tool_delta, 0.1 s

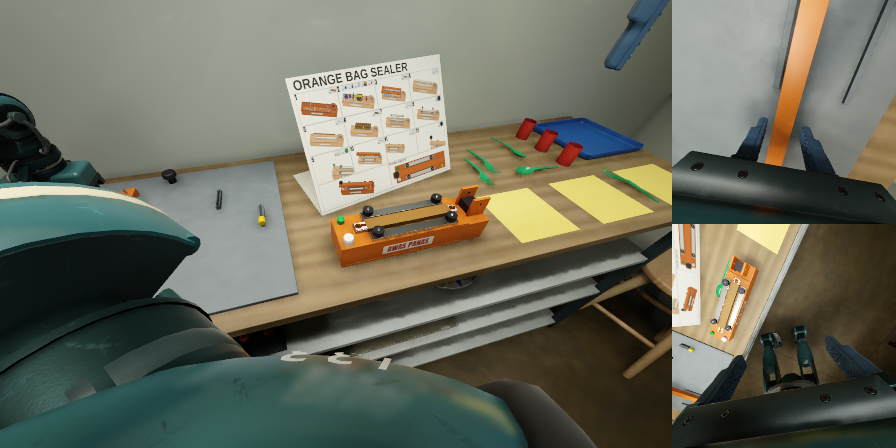R 270 47 198, 0 100 0, 82 0 -57, 110. L -476 357 350, -1 100 -1, -97 -1 -26, 46. Base. Head 34 46. Camera 431, 0 72 70, 100 0 0

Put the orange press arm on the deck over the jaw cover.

R500500500 L500501523501500499500 B500500500
